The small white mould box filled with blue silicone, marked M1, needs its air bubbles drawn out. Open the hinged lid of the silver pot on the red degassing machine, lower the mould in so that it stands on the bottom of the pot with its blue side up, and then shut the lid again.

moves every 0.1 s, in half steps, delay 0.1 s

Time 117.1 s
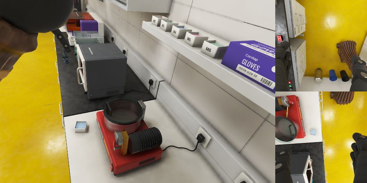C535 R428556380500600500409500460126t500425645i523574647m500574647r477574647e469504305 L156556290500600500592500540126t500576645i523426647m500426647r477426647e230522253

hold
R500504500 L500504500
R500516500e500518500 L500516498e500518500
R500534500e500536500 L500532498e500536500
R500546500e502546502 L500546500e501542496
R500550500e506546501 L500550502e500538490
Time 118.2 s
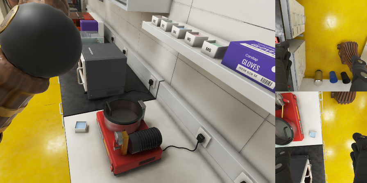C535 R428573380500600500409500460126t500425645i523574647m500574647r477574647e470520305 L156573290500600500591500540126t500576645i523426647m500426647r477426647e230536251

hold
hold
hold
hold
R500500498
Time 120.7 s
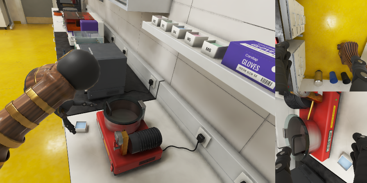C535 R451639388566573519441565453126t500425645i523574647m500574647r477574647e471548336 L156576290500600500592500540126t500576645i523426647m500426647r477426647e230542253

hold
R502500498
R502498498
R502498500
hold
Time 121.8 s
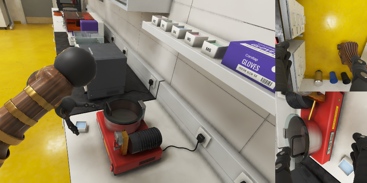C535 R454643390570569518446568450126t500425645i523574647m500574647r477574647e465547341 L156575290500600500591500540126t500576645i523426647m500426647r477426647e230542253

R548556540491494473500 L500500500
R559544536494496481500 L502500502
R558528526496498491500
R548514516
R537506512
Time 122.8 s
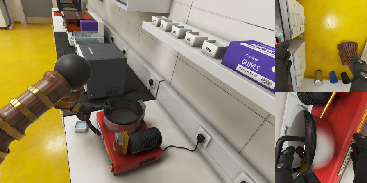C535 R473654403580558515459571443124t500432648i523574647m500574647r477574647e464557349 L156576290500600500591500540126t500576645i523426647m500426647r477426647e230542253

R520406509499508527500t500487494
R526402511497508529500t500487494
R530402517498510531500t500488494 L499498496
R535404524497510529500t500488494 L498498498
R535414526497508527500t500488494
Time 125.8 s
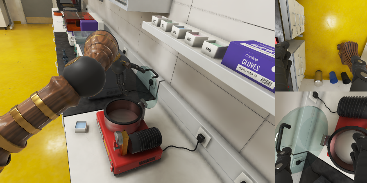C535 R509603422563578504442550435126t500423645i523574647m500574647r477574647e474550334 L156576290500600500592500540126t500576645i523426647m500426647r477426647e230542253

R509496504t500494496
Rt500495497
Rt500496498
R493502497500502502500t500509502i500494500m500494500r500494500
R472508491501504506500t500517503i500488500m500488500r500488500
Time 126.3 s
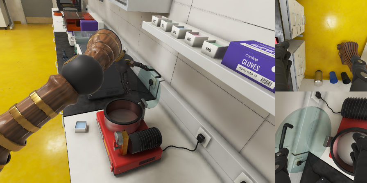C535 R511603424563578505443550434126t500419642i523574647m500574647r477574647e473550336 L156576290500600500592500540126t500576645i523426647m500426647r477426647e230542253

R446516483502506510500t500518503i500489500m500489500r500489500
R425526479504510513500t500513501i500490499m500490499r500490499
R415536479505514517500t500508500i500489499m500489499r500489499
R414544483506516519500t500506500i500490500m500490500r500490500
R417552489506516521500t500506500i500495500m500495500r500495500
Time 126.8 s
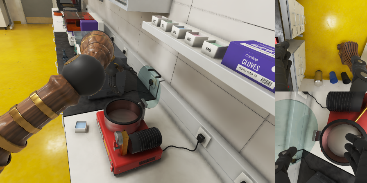C535 R496609419555583502434546441101t500438645i523557647m500557647r477557647e474549334 L156575290500600500592500540126t500576645i523426647m500426647r477426647e230542253

R421556490506516523500t500507499i500497500m500497500r500497500
R423558492507516525500t500500501i500498500m500498500r500498500
R426562493507518525500t500508501i500492500m500492500r500492500
R428566493508518523500t500503500i500499500m500499500r500499500
R428570495508518523500t500510499i500497500m500497500r500497500
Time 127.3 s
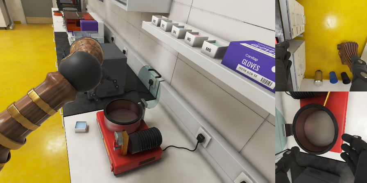C535 R473625417537593500417533455089t500443646i523550647m500550647r477550647e471548336 L156575290500600500592500540126t500576645i523426647m500426647r477426647e230542253

R432572496507518525500t500501499i500503500m500503500r500503500 L500500500
R436574497507518525500i500503500m500503500r500503500
R439576499509516525500
R441578499509516525500
R443578498509518525500
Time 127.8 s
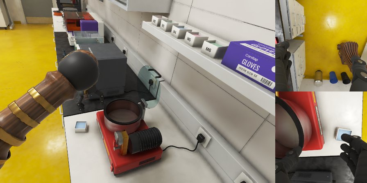C535 R454645416516599502405516473085t500448645i523550647m500550647r477550647e469551341 L156576290500600500592500540126t500576645i523426647m500426647r477426647e230542253

R443574498508518523500
R449568499508514519500
R461552499505510515500
R475534498504508511500
R489516498
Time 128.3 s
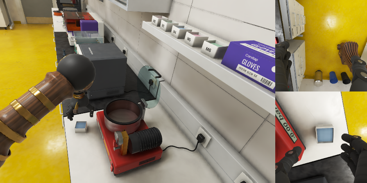C535 R440664416498600507401499487086t500448645i523551647m500551647r477551647e465555347 L156576290500600500592500540126t500576645i523426647m500426647r477426647e230542253

hold
hold
hold
hold
hold
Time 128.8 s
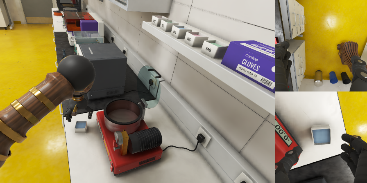C535 R438667416496600509401497489086t500448645i523551647m500551647r477551647e465556347 L156576290500600500592500540126t500576645i523426647m500426647r477426647e230542253

R498498502
hold
hold
hold
R498526500
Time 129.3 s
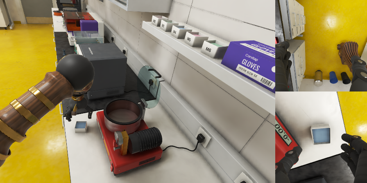C535 R438666416496600509401497489086t500448645i523551647m500551647r477551647e464556348 L156576290500600500591500540126t500576645i523426647m500426647r477426647e230542253

R496552501
R496572503
R497578505
R498568502
R500548502
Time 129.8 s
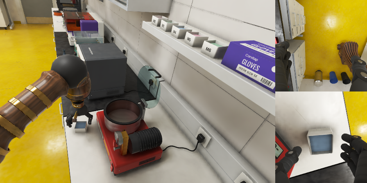C535 R437681416496600508401497489086t500448645i523551647m500551647r477551647e456560355 L156576290500600500592500540126t500576645i523426647m500426647r477426647e230542253

R500524500
hold
hold
hold
R500500500t500506500i500496500m500496500r500496500
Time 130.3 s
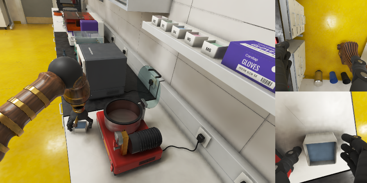C535 R437688417496600509401497489086t500448645i523551647m500551647r477551647e453564359 L156575290500600500592500540126t500576645i523426647m500426647r477426647e230542253

Rt500513500i500488500m500488500r500488500
Ri500488500m500488500r500488500
Ri500488500m500488500r500488500
Ri500489500m500489500r500489500
Rt500503500i500495500m500495500r500495500
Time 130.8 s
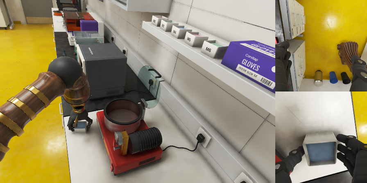C535 R437688417496600509401497489063t500458645i523539647m500539647r477539647e453564359 L156576290500600500591500540126t500576645i523426647m500426647r477426647e230542253

Rt500499500i500500499m500500499r500500499
Rt500505500i500500499m500500499r500500499
Rt500509499i500497500m500497500r500497500
Rt500512498i500495500m500495500r500495500
R500494498m500494500r500494500
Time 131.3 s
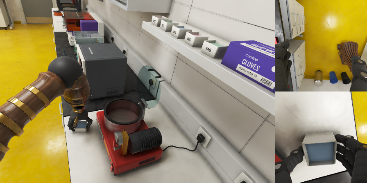C535 R437688417496600509401497489059t500460645i523536646m500536646r477536646e453564359 L156576290500600500591500540126t500576645i523426647m500426647r477426647e230542253

R500470498t500511498i500493499m500493499r500493499
R502442500m500492499r500492499
R506416501
R514402499500498502500m500493499r500493499
R527398503500494502500
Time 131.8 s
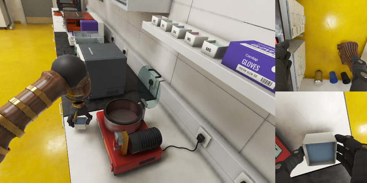C535 R437677417496600509401497489057t500460645i523536646m500535647r477536647e459559353 L156576290500600500592500540126t500576645i523426647m500426647r477426647e230542253

R542402505498492500500
R552406509498492498500
R559412510500490498500
R567418510500486500500
R577426508500484500500
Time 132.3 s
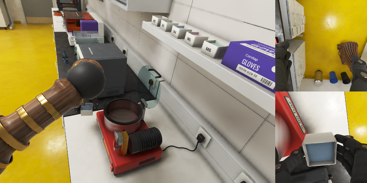C535 R449650419495600509402496482057t500460645i523535646m500535646r477535647e475557339 L156576290500600500591500540126t500576645i523426647m500426647r477426647e230542253

R587438508500482498500
R595452507500478498500
R601470506500474498500
R604486503500472500500
R604500501498472500500
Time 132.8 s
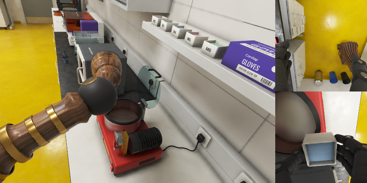C535 R473635421493599508407496463057t500460645i523535646m500535646r477535647e482563332 L156576290500600500592500540126t500576645i523426647m500426647r477426647e230542253

R598508500500474498500
R578506502502478498500
R555504502500484498500
R529500501500492498500
hold
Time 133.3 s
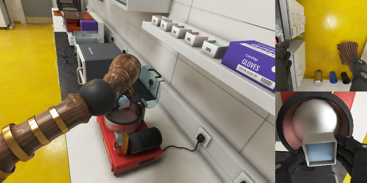C535 R496637421491599505418496444057t500460645i523535646m500535646r477535647e481566336 L157575290500600500592500540126t500576645i523426647m500426647r477426647e230542253

hold
R500498500500500498500
hold
hold
R500522498
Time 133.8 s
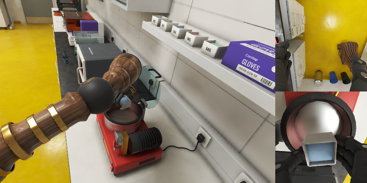C535 R497637421492600505418496443057t500460645i523535646m500535646r477535647e480566336 L156575290500600500592500540126t500576645i523426647m500426647r477426647e230542253

R500548498
R500568498
R500580500
R500584500
R500576500
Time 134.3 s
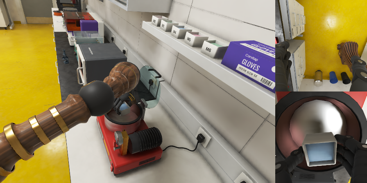C535 R497651421492600505418496443057t500460645i523535646m500535646r477535647e480570339 L156575290500600500591500540126t500576645i523426647m500426647r477426647e230542253

R500560500
R500542500
R500520500
hold
hold
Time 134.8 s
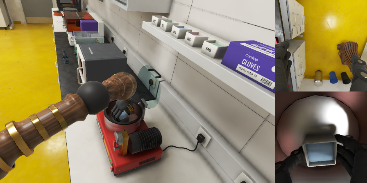C535 R497665421492600505418497443057t500460645i523535646m500535646r477535646e476574344 L156576290500600500592500540126t500576645i523426647m500426647r477426647e230542253

hold
Rt500509499i500495500m500495500r500495500
Rt500503500i500498500m500498500r500498500
Rt500499500i500501500m500501500r500501500
Rt500498500i500502500m500502500r500502500
Rt500497500i500504500m500504500r500504500
Rt500496500i500505500m500505500r500505500
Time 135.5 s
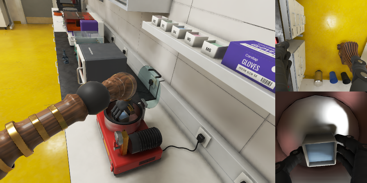C535 R497665421492600505418497443061t500458645i523537646m500537647r477537647e476574344 L156576290500600500592500540126t500576645i523426647m500426647r477426647e230542253

Rt500491500i500510500m500511500r500511500
Rt500493500i500509500m500509500r500509500
hold
Rt500498500
R500494500
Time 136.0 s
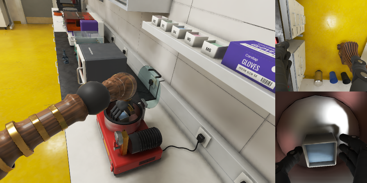C535 R497666421492600505418497443079t500451645i523547647m500547647r477547647e476574344 L156576290500600500592500540126t500576645i523426647m500426647r477426647e230542253

R502472500
R502444500
R500416500
R500400498502498498500
R503394495501498494500
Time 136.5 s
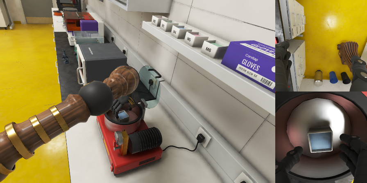C535 R497652422492600506418497443079t500450645i523547647m500547647r477548647e479571340 L156575290500600500592500540126t500576645i523426647m500426647r477426647e230542253

R506394497500498490500
R513396496501496484500
R523398492502492477500
R533402490503492473500
R536402487504492469500
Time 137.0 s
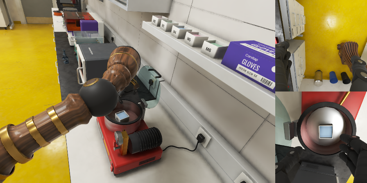C535 R502623420507599508422510439079t500450645i523548647m500548647r477548647e483564332 L156576290500600500592500540126t500576645i523426647m500426647r477426647e230542253

R538404487504490469500
R541406488504490469500
R539406489502492469500
R533408492503492471500
R524420496504492477500
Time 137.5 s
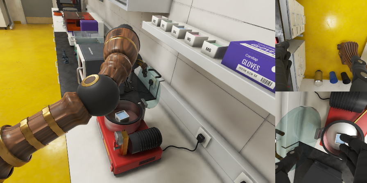C535 R513597417535593514434534434079t500450645i523548647m500548647r477548647e484557325 L156575290500600500592500540126t500576645i523426647m500426647r477426647e230542253

R518438501503496483500
R523466506500498490500
R533488514
R549502522
R562508527
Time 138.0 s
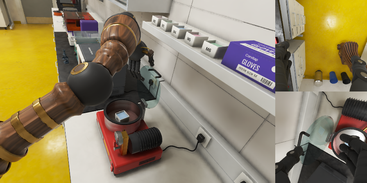C535 R521585419544588516440542432079t500450645i523548647m500548647r477548647e480550326 L156576290500600500592500540126t500576645i523426647m500426647r477426647e230542253

R556514528
R543520525
R521530516
R501538506
R489538498502500500500
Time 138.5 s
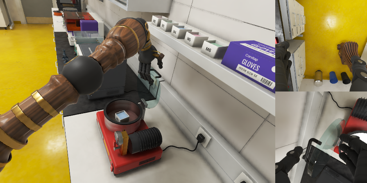C535 R531592425544589516440542432079t500450645i523548647m500548647r477548647e472552338 L156576290500600500592500540126t500576645i523426647m500426647r477426647e230542253

R485532495502500498500
R476524490501500496500
R463516486502500491500
R445510480500496488500
R426506471491492485500t500504500
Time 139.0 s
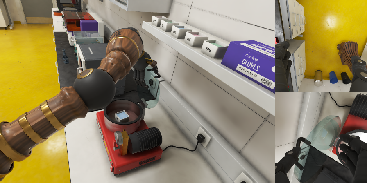C535 R525598423548586518442546433083t500446644i523548647m500548647r477548647e481556330 L157575290500600500592500540126t500576645i523426647m500426647r477426647e230542253

R417506467479488486500t500506501
R413510469471486487500t500506501
R411518470465486486500t500506501
R406528466463488486500
R406540464465488488500t500505500
